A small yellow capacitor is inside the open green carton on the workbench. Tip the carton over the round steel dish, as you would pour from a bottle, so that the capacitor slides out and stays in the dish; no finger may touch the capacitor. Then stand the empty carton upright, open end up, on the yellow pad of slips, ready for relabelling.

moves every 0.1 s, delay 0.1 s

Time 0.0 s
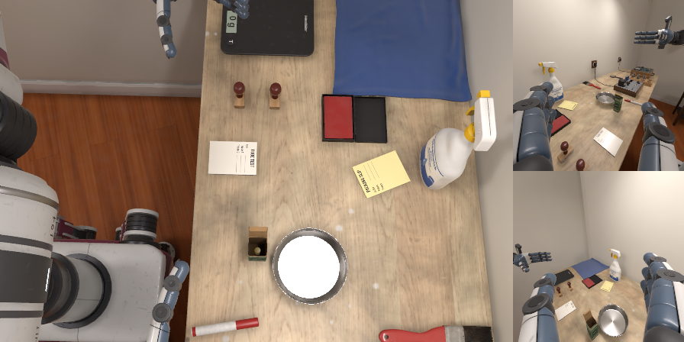C573 R493644248565507576576498435126t500425645i523574647m500574647r477574647e425643130 L482678366558507419419502442126t500576645i523426647m500426647r477426647e370683403

hold
Re503505499
Re508512498
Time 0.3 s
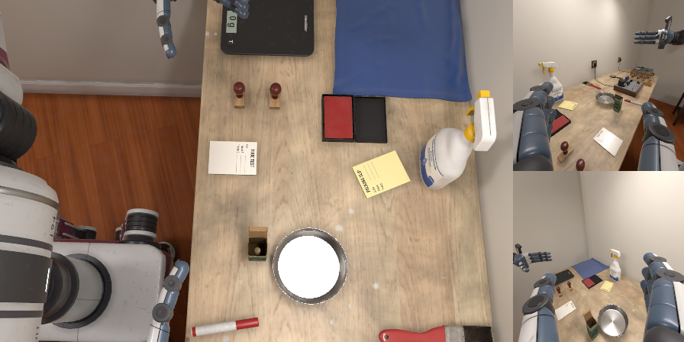C573 R493644248565507576576497435126t500425645i523574647m500574647r477574647e425643130 L482678366558507419419502442126t500576645i523426647m500426647r477426647e370683403

Re510516497
Re512519498
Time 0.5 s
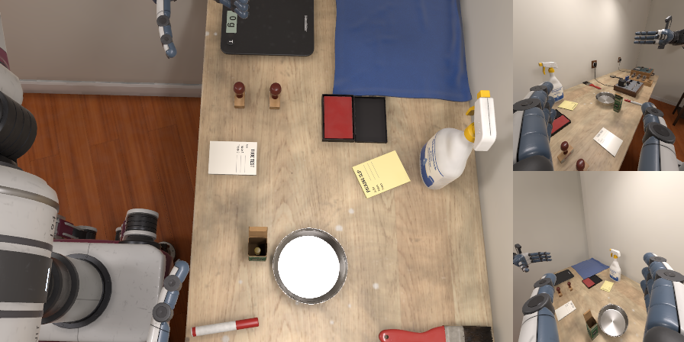C573 R493644248565507576576498435126t500425645i523574647m500574647r477574647e426645130 L482678366558507419419502442126t500576645i523426647m500426647r477426647e370683403

Re513521498
Re513520500
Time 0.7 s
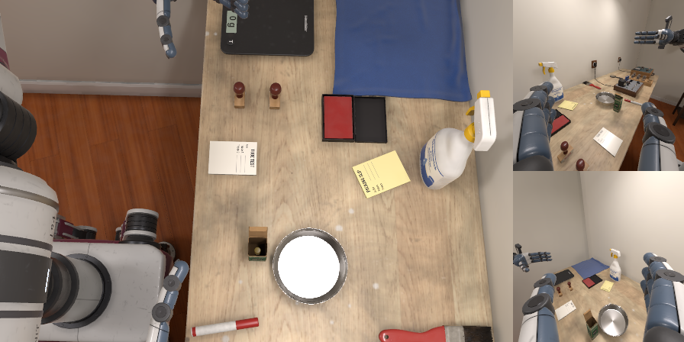C573 R493644248565507575576498435126t500425645i523574647m500574647r477574647e429649129 L482678366558507419419502442126t500576645i523426647m500426647r477426647e370683403

Re513521500 Le500499500
Re514522502
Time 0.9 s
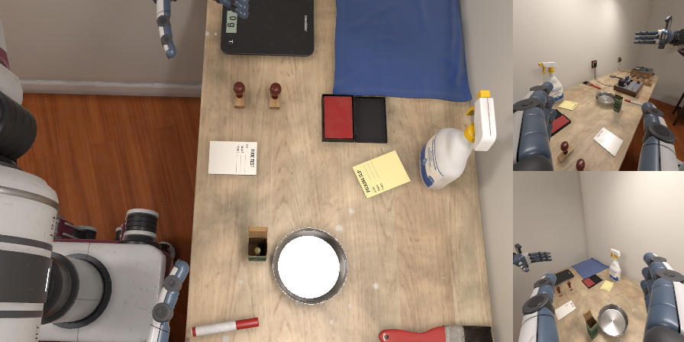C573 R493644247565507575576498435126t500425645i523574647m500574647r477574647e432654129 L482678366558507419419502442126t500576645i523426647m500426647r477426647e370683403

R501503501499501500500t500506500i500494500m500494500r500494500e513517503
R504512504496503499500t500512500i500488500m500488500r500488500e511505506
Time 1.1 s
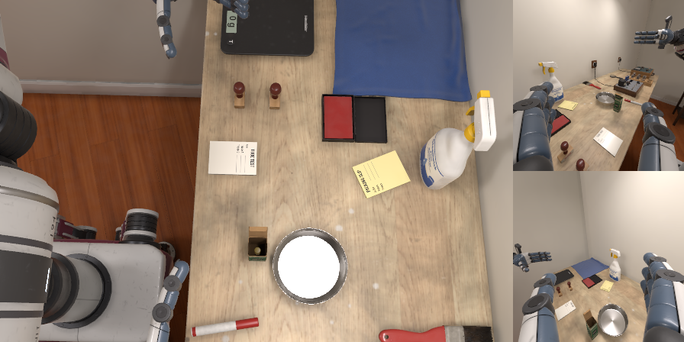C573 R493644247565507575576498435126t500425645i523574647m500574647r477574647e434658129 L482678366558507419419502442126t500576645i523426647m500426647r477426647e370683403

R506522508492505499500
R509533513489508499500t500509499i500490499m500490499r500490499
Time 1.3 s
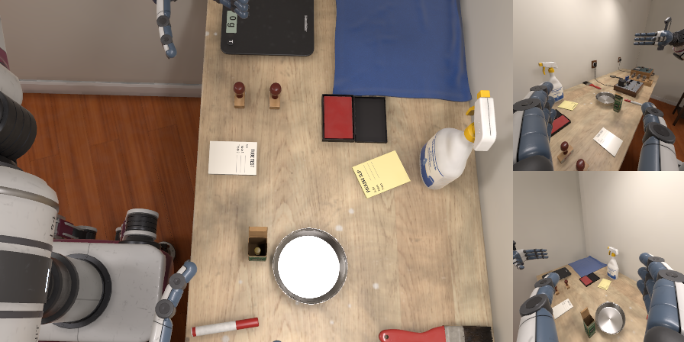C573 R494647248567510573574494433115t500432646i523565647m500565647r477565647e437660130 L482678366558507419419502442126t500576645i523426647m500426647r477426647e370683403

R511541517487510498500t500507499i500489499m500489499r500489499
R510545521487510496500t500506500i500489500m500489500r500489500
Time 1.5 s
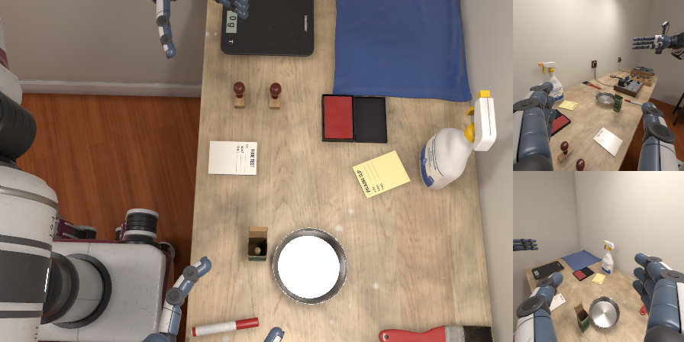C573 R497655251572515568569487429105t500437645i523560647m500560647r477560647e441659133 L482678366558507419419502442126t500576645i523426647m500426647r477426647e370682403

R507545523488510495500t500506500i500488500m500488500r500488500e541506536
R503546525492510496500t500507500i500489500m500489500r500489500e543513542
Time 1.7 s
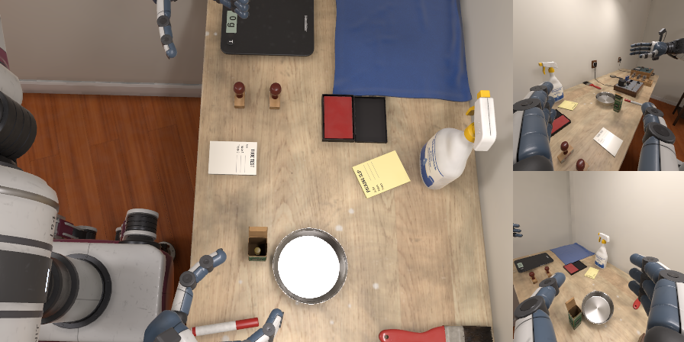C573 R499665256577519561564478426095t500440645i523553646m500553646r477553646e449659139 L482678366558507419419502442126t500576645i523426647m500426647r477426647e370682403

R499546526496510496500t500508500i500495500m500495500r500495500e542517549
R495545526499511496500t500509500i500495500m500495500r500495500e541524556
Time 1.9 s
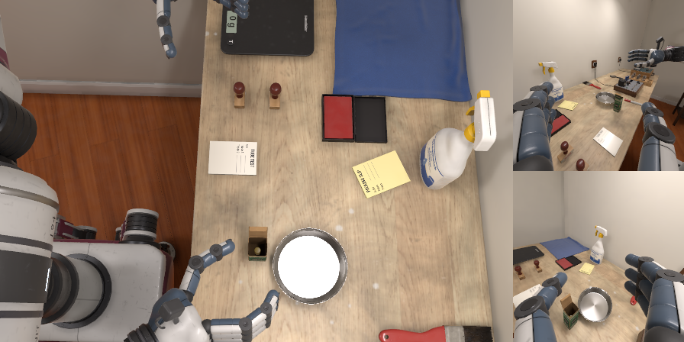C573 R500675261582520554557473423085t500444645i523546646m500546646r477546646e458661148 L482678366558507419419502442126t500576645i523426647m500426647r477426647e370683403

R492545525503513498500t500510499e538532562
R490545523506515500500t500500499i500498500m500498500r500498500e532537565
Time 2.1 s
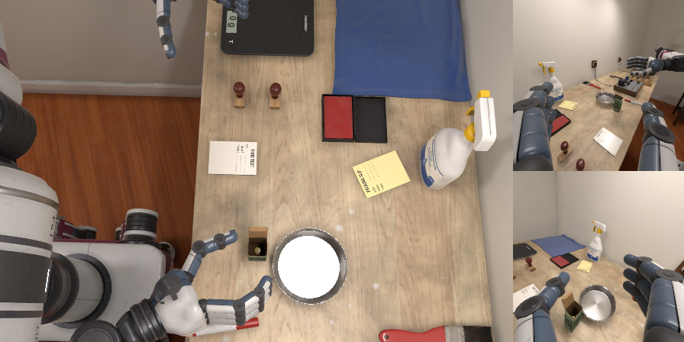C573 R498684266587517547550471418079t500448645i523545646m500545646r477545646e467666159 L482678366558507419419502442126t500576645i523426647m500426647r477426647e370683403

R488544519508515502500t500509500i500493500m500493500r500493500e523540564
R487544516508516503500t500503500i500499500m500499500r500499500e515542559
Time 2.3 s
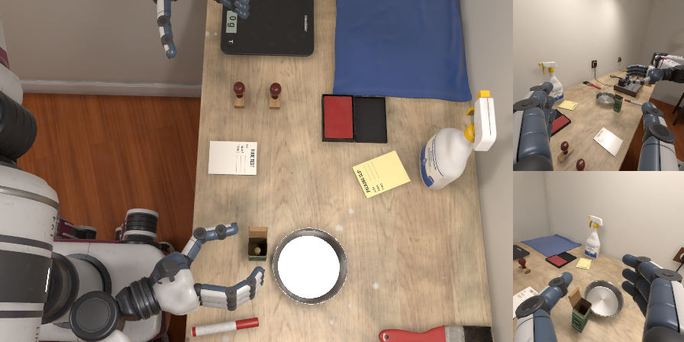C573 R496694271591515538541476412075t500451645i523543647m500543647r477543646e474674173 L482678366558507419419502442126t500576645i523426647m500426647r477426647e370682403

R489540512507515504500t500505500i500498500m500498500r500498500e507544550
R491532508505512504500i500502500m500502500r500502500e501540536
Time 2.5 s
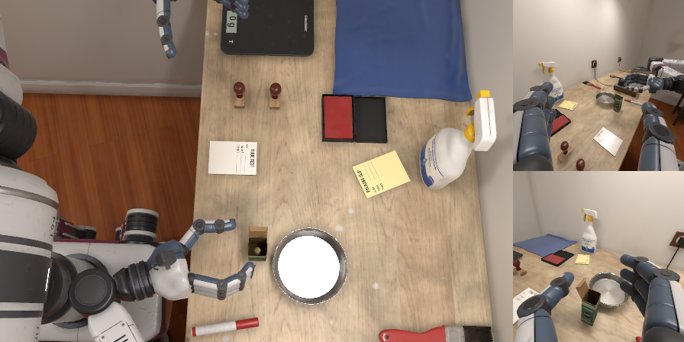C573 R494703274594516529531483407069t500454645i523541647m500541647r477541647e477683185 L482678366558507419419502442126t500576645i523426647m500426647r477426647e370683403

R493526506504509504500i500502500m500502500r500502500e494547522
R494523506504508504500e481575514
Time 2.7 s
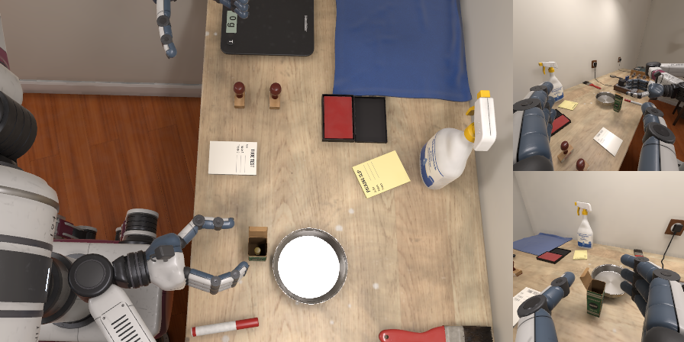C573 R492709275596518522524487404069t500455645i523541647m500541647r477541647e477692193 L482678366558507419419502442126t500576645i523426647m500426647r477426647e370683403

R493528505505510505500e461601514
R492537504505513506500e448600520
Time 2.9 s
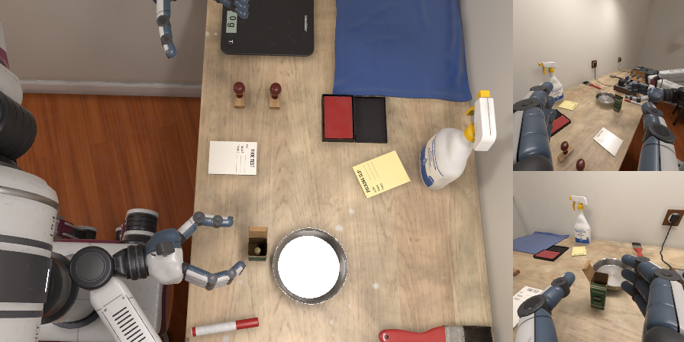C573 R490714277596521517519491402070t500455645i523542647m500542647r477542647e474706197 L482678366558507419419502442126t500576645i523426647m500426647r477426647e370682403

R491538504505513506500e450574521
R492532503504511505500e460547518
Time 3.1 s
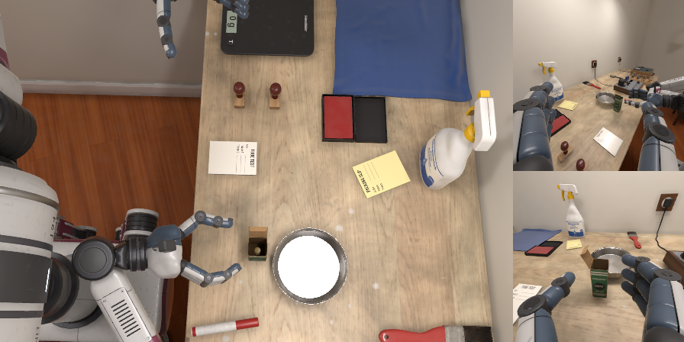C573 R489723277596526508509495401070t500455645i523543647m500543647r477543647e463728201 L482678366558507419419502442126t500576645i523426647m500426647r477426647e370683403

R494524502503508503500e472528512
R495518502502506503500e480518509
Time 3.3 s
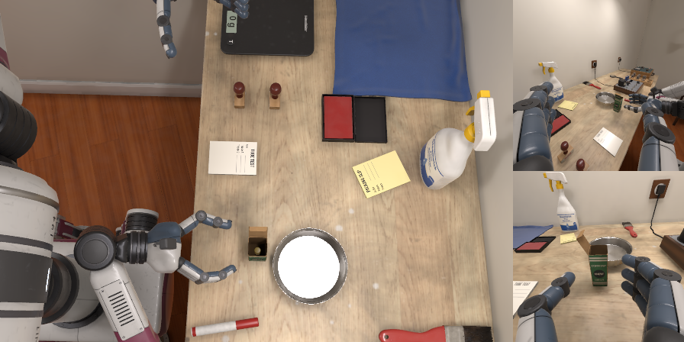C573 R487729278596529501502498400070t500455645i523543647m500543647r477543647e454739205 L482678366558507419419502442126t500576645i523426647m500426647r477426647e370683403

R497511501e488511505
R499505501
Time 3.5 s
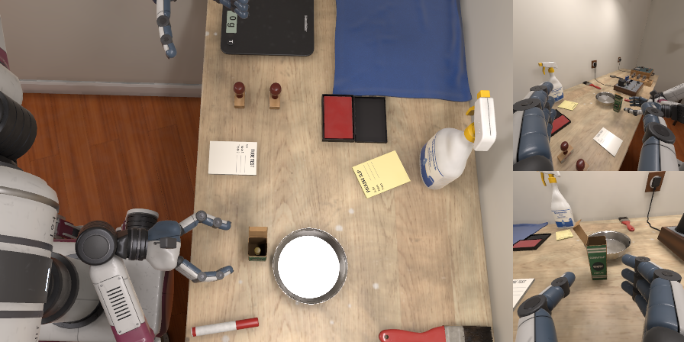C573 R486732278595531498498500400070t500455645i523543647m500543647r477543647e450743207 L482678366558507419419502442126t500576645i523426647m500426647r477426647e370683403

R501502500500501500500
hold
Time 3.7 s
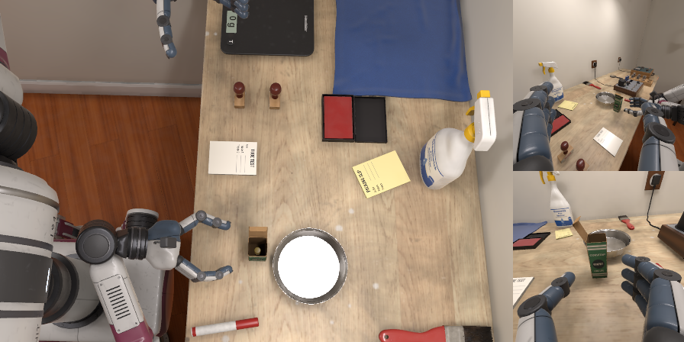C573 R486733278595531498498500400070t500455645i523543647m500543647r477543647e449744208 L482678366558507419419502442126t500576645i523426647m500426647r477426647e370683403

Rt500501500i500499500m500499500r500499500
R504501500t500509500i500495500m500495500r500495500e496503498
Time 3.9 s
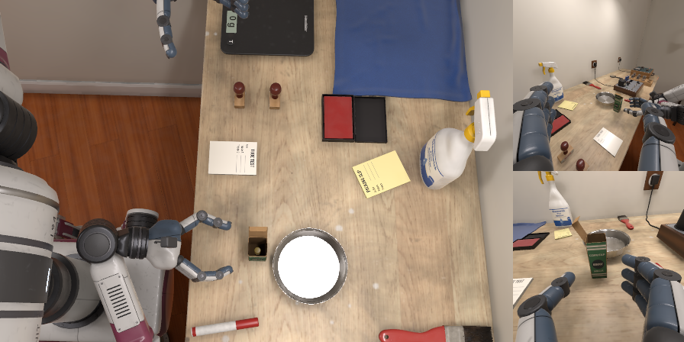C573 R486733278595531497497500400070t500455645i523543647m500543647r477543647e449744208 L482678366558507419419502442126t500576645i523426647m500426647r477426647e370683403

R511504500t500511500i500494500m500494500r500494500e491507496
R520508499t500501500i500499500m500499500r500499500e486511495
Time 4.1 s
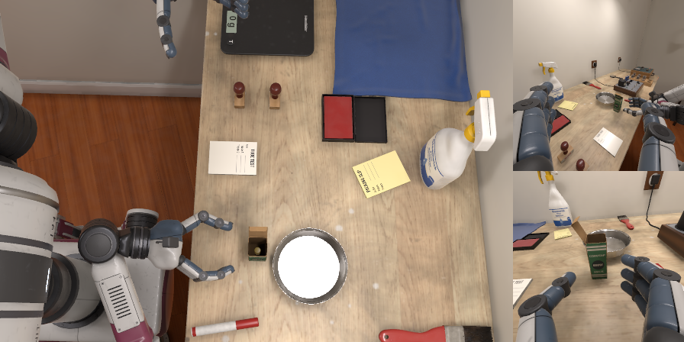C573 R488734278595531497497500400065t500458645i523541647m500541647r477541647e448745208 L482678366558507419419502442126t500576645i523426647m500426647r477426647e370683403

R528511499501501500500t500504500i500497500m500497500r500497500e487511495
R528510499t500504500i500496500m500496500r500496500e494506496
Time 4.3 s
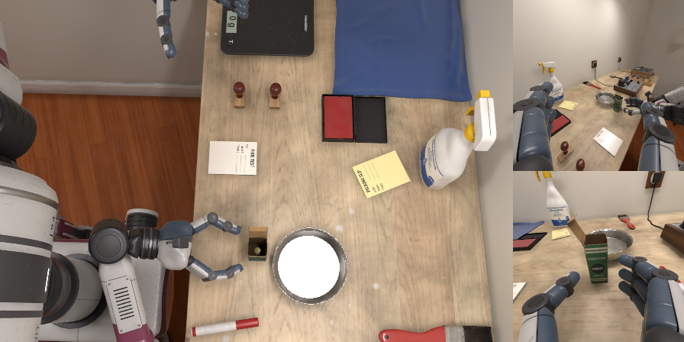C573 R492736278595531496496500400059t500462645i523539647m500539647r477539647e445747207 L482678366558507419419502442126t500576645i523426647m500426647r477426647e370683403

R522507499i500495500m500495500r500495500e500500496
R515505500t500505500i500495500m500495500r500495500
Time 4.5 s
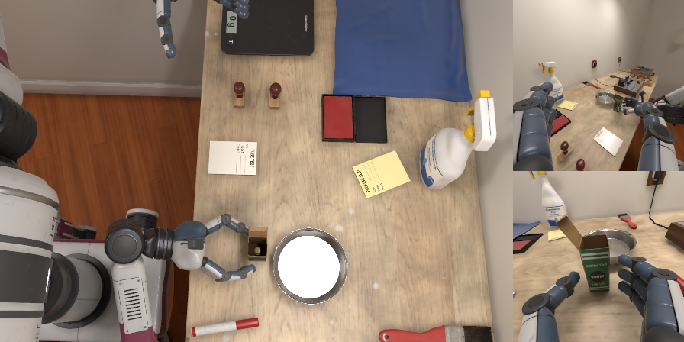C573 R498738278595531496495500400056t500463645i523537647m500537647r477537647e444748206 L482678366558507419419502442126t500576645i523426647m500426647r477426647e370683403

R510503500t500505500i500495500m500495500r500495500
R505502500t500505500i500495500m500495500r500495500
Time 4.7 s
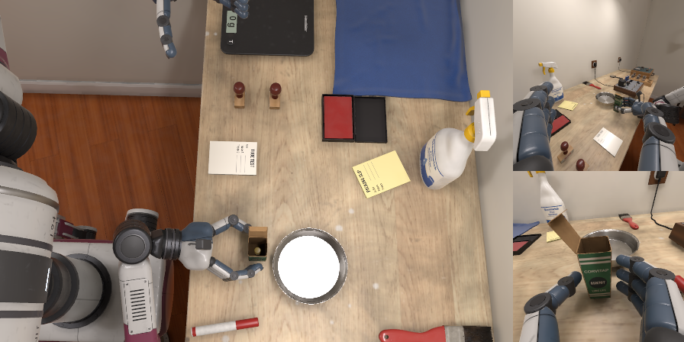C573 R501739278595531496496500400051t500466645i523534647m500534647r477534647e444748205 L482678366558507419419502442126t500576645i523426647m500426647r477426647e370683403

R502500500t500505500i500495500m500495500r500495500
Rt500505500i500495500m500495500r500495500
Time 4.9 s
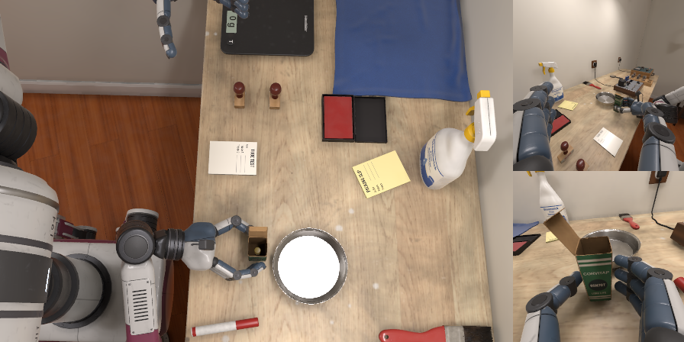C573 R502739278595531496496501400045t500468645i523531647m500531647r477531647e444748205 L482678366558507419419502442126t500576645i523426647m500426647r477426647e370683403

Rt500505500i500495500m500495500r500495500
Rt500505500i500495500m500495500r500495500
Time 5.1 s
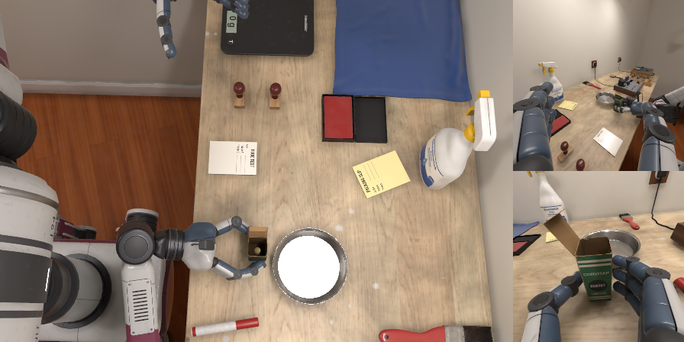C573 R502739277595531496496501400040t500471645i523529647m500529647r477529647e444748205 L482678366558507419419502442126t500576645i523426647m500426647r477426647e370683403

Rt500505500i500495500m500495500r500495500
Rt500505500i500495500m500495500r500495500
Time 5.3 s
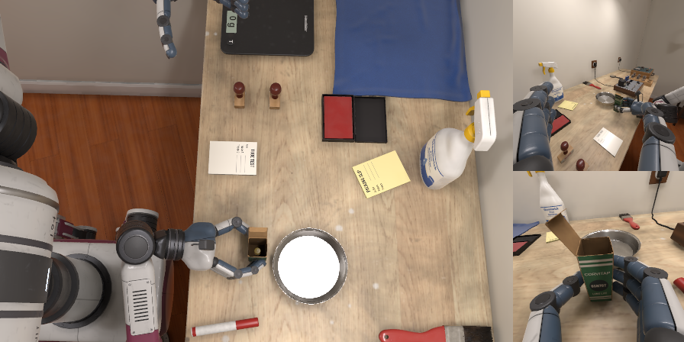C573 R502739277595531496496501400035t500473645i523526647m500526647r477526647e444748205 L482678366558507419419502442126t500576645i523426647m500426647r477426647e370683403

Rt500501500i500499500m500499500r500499500
Rt500504498i500499499m500499499r500499499
Rt500508497i500498499m500498499r500497499
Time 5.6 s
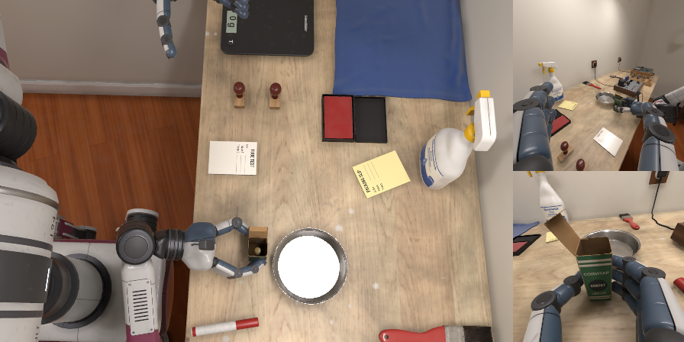C573 R502739277595531496496501400034t500473646i523525647m500525647r477525647e444748205 L482678366558507419419502442126t500576645i523426647m500426647r477426647e370683403

Rt500510497i500496499m500496499r500496499
hold
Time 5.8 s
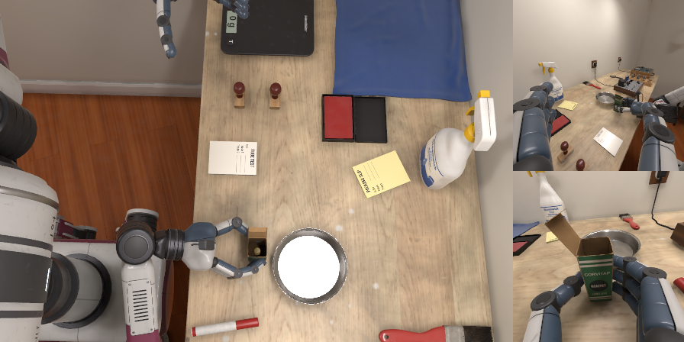C573 R502739277595531496496501400033t500475645i523525647m500525647r477525647e444748205 L482678366558507419419502442126t500576645i523426647m500426647r477426647e370683403

Ri500495499m500495499r500495499
R500495500
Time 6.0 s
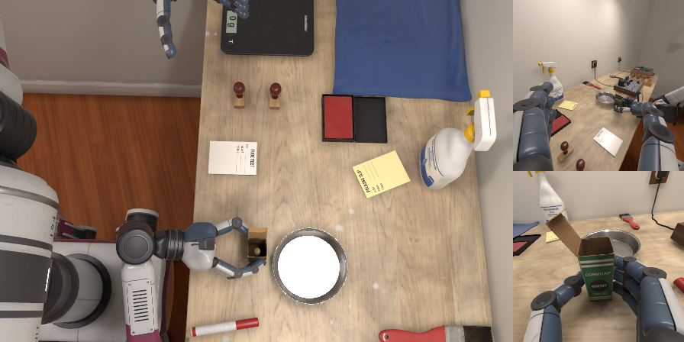C573 R502739277595531496496501400032t500475645i523525647m500525647r477525647e444748205 L482678366558507419419502442126t500576645i523426647m500426647r477426647e370683403

R500483500501500500500
R502471500505499500500
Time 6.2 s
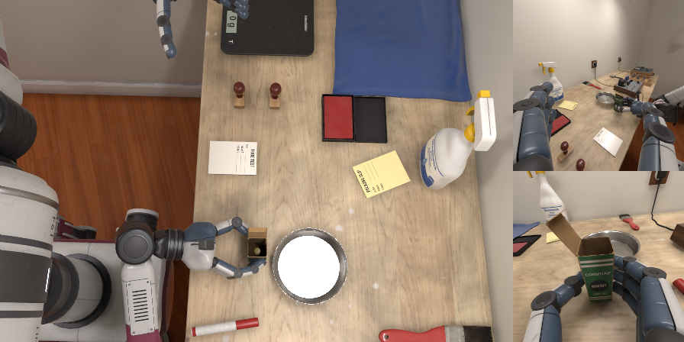C573 R502737277595531496496501400032t500475645i523525647m500525647r477525647e445748205 L482678366558507419419502442126t500576645i523426647m500426647r477426647e370683403

R503464499511497501500e506495502
R505465499516496502500e502498500
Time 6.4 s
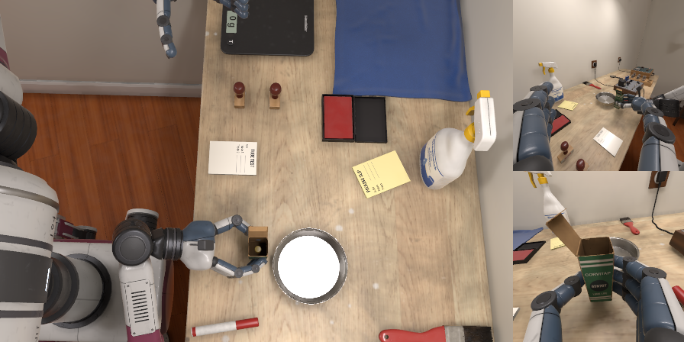C573 R502730278595531499497506400032t500475645i523525647m500525647r477525647e447746206 L482678366558507419419502442126t500576645i523426647m500426647r477426647e370683403

R507472500518495502500e500500498
R509479502519495503500
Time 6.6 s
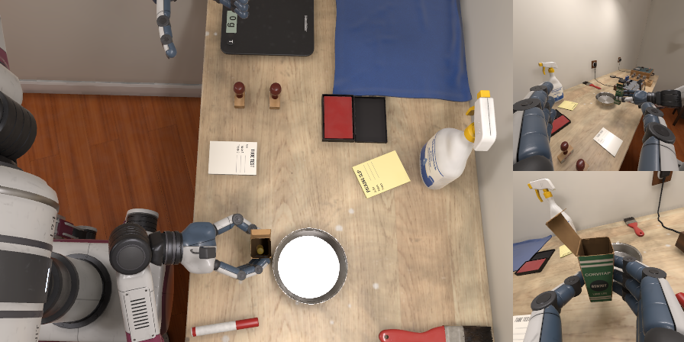C573 R504723278594533506500519402032t500475645i523525647m500525647r477525647e447745206 L482678366558507419419502442126t500576645i523426647m500426647r477426647e370683403

R512485501519496504500
R514488501518496505500
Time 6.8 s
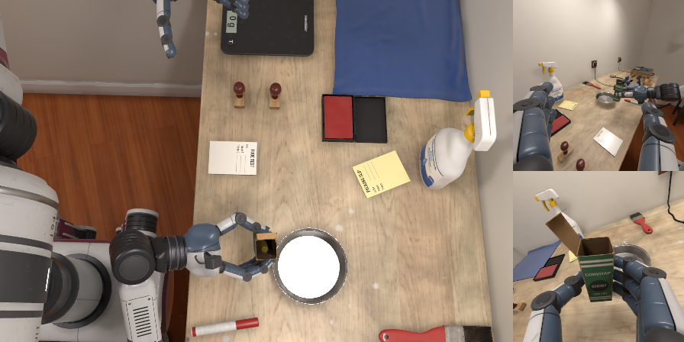C573 R506719278593534514503532405032t500475645i523525647m500525647r477525647e447746206 L482678366558507419419502442126t500576645i523426647m500426647r477426647e370683403

R515492502518495505500
R517495503518495506500
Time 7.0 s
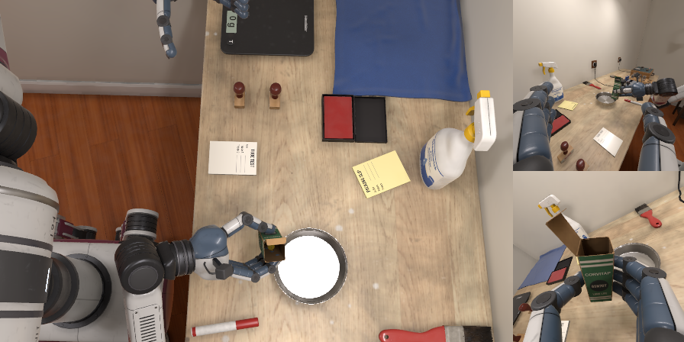C573 R509717279591535522504545411032t500475645i523525647m500525647r477525647e447746205 L482678366558507419419502442126t500576645i523426647m500426647r477426647e370683403

R519498503517496507500e495504499
R520500503517496507500
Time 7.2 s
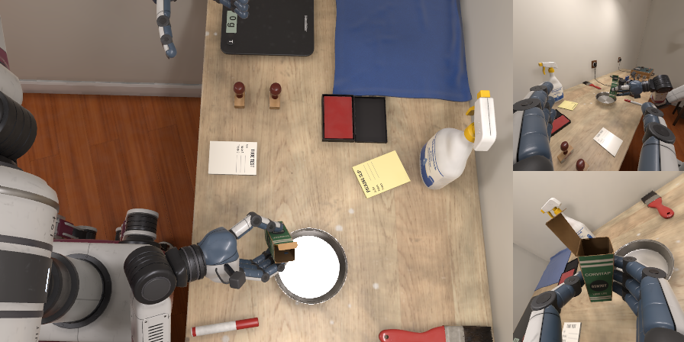C573 R513716279588536530504556418032t500475645i523525647m500525647r477525647e446746204 L482678366558507419419502442126t500576645i523426647m500426647r477426647e370683403

R520503503517496508500e502499492
R521505503516496509500e511491482
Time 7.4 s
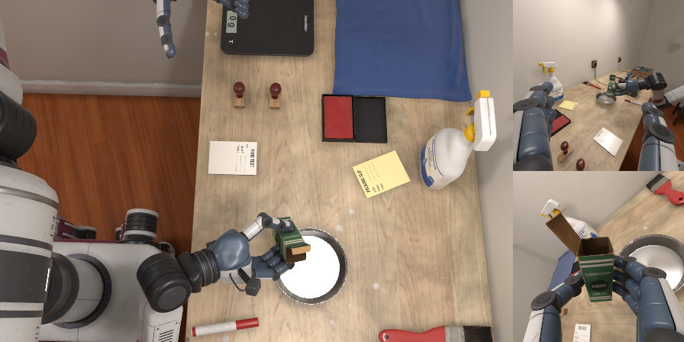C573 R517716280585537537503567426032t500475645i523525647m500525647r477525647e445747204 L482678366558507419419502442126t500576645i523426647m500426647r477426647e370683403

R523507503516496510500e515487477
R522510503516496511500e515486476
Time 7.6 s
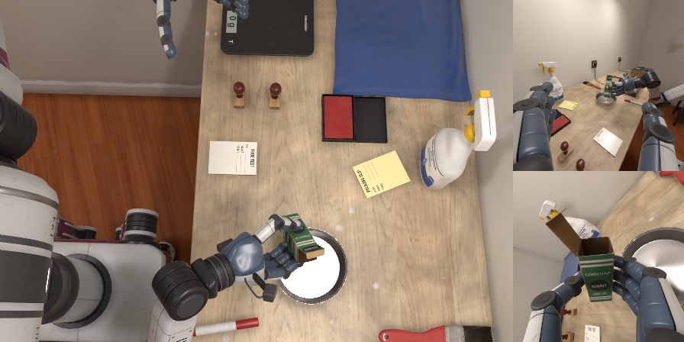C573 R522717281582538543500575434032t500475645i523525647m500525647r477525647e447746201 L482678366558507419419502442126t500576645i523426647m500426647r477426647e370683403

R521514503515496511500e514485476
R519515502513496511500e512485477
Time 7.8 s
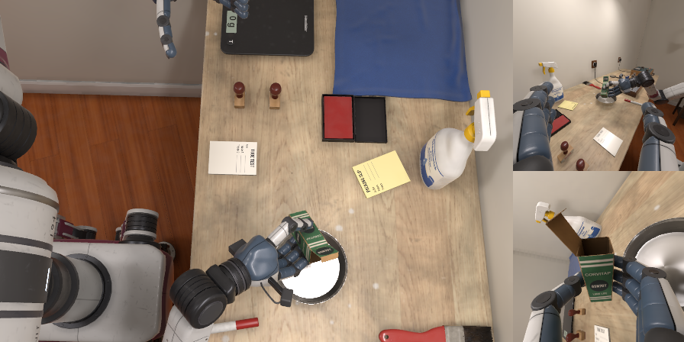C573 R526720282577539550495582443032t500475645i523525647m500525647r477525647e450743196 L482678366558507419419502442126t500576645i523426647m500426647r477426647e370683403

R514514502511497510500e509487481
R509512501508498508500e507490485
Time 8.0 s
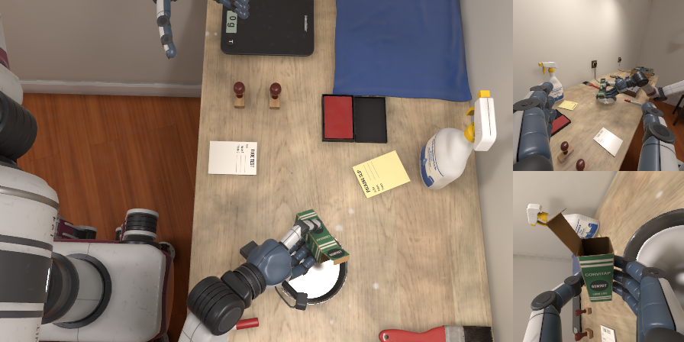C573 R530723283573540556490587451032t500475645i523525647m500525647r477525647e453740191 L482678366558507419419502442126t500576645i523426647m500426647r477426647e370683403

R506510500505498505500e505493489
R504507500503499503500e503495492
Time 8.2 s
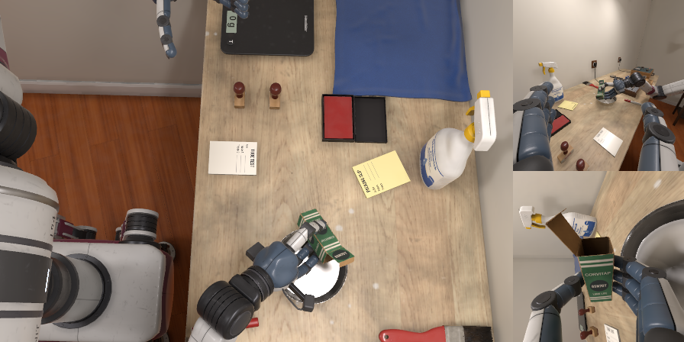C573 R532725283570540559486589456032t500475645i523525647m500525647r477525647e454738188 L482678366558507419419502442126t500576645i523426647m500426647r477426647e370683403

R502504500502499502500
hold
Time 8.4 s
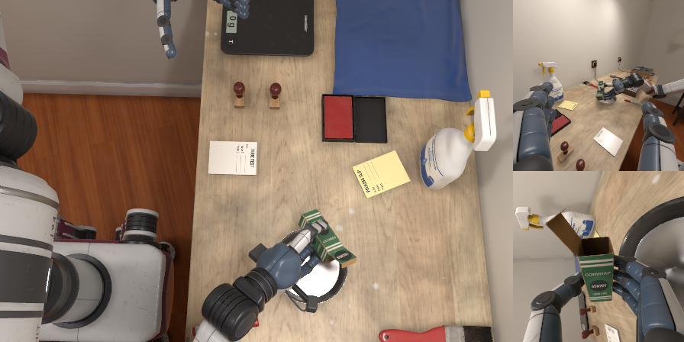C573 R532727283569541560484589458032t500475645i523525647m500525647r477525647e455737186 L482678366558507419419502442126t500576645i523426647m500426647r477426647e370683403

hold
hold
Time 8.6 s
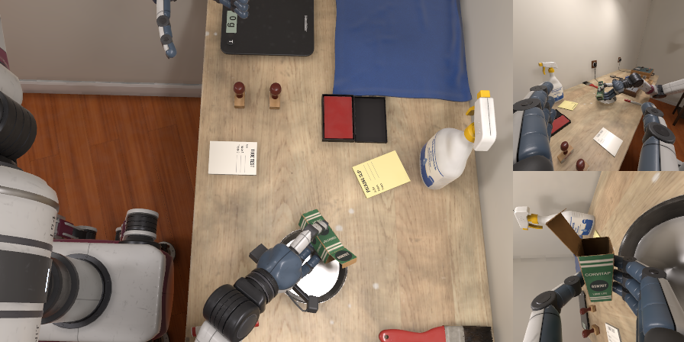C573 R532727283568541561484589458032t500475645i523525647m500525647r477525647e455736186 L482678366558507419419502442126t500576645i523426647m500426647r477426647e370683403

R500500500504503504500e501499500
R500500500509506508500e502497498
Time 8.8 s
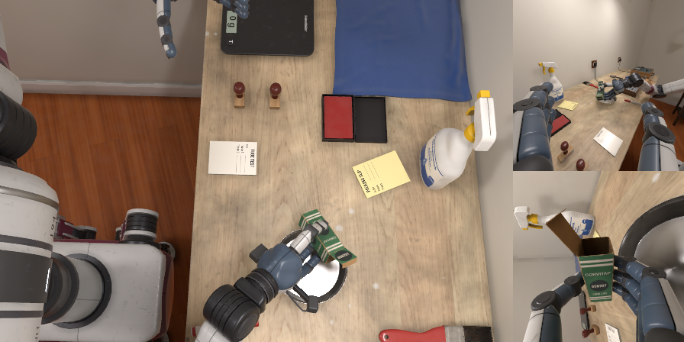C573 R532727283568541561483590459032t500475645i523525647m500525647r477525647e455736186 L482678366558507419419502442126t500576645i523426647m500426647r477426647e370683403

R500500500515509513500e502497497
R500500500519511517500e501498499
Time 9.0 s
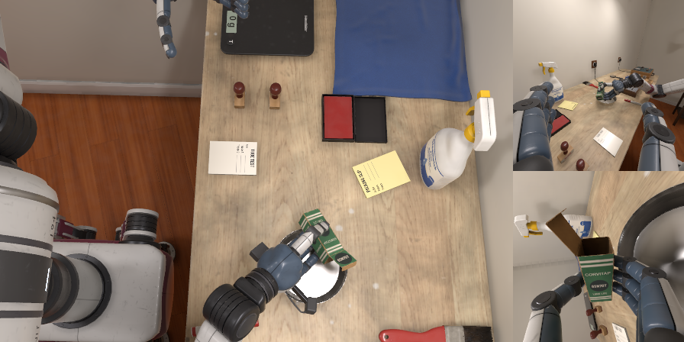C573 R532727283569541560475591467032t500475645i523525647m500525647r477525647e456736185 L482678366558507419419502442126t500576645i523426647m500426647r477426647e370683403

R500500500521512519500e500501501
R500500500521513519500e500501501
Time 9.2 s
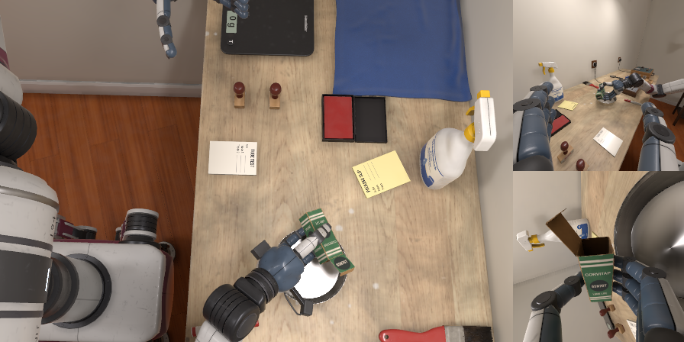C573 R532727283569541560460590484032t500475645i523525647m500525647r477525647e456735185 L482678366558507419419502442126t500576645i523426647m500426647r477426647e370683403

R500500500521513519500e500501501
R500499500521513519500e501497498
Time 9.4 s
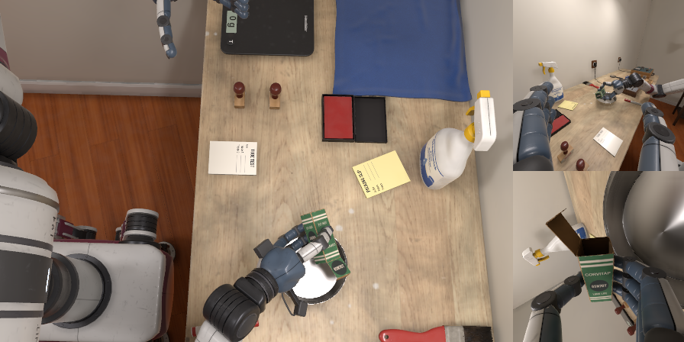C573 R532727283569541560447585503032t500475645i523525647m500525647r477525647e456736185 L482678366558507419419502442126t500576645i523426647m500426647r477426647e370683403

R500500500522513519500e501498499
R500500500521512519500e500499499
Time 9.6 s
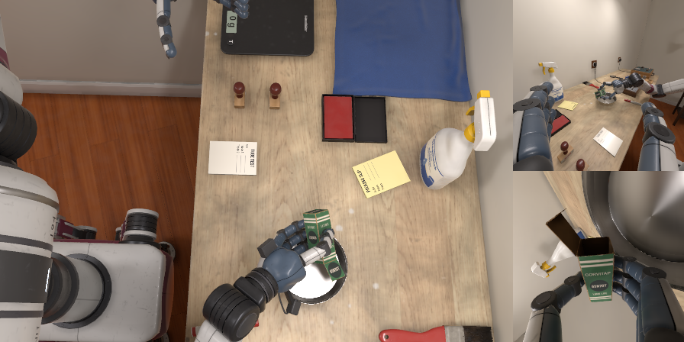C573 R532726283569541560437575521032t500475645i523525647m500525647r477525647e456735185 L482678366558507419419502442126t500576645i523426647m500426647r477426647e370683403

R500501500519511517500e500501500
R500500500516509514500e501499499
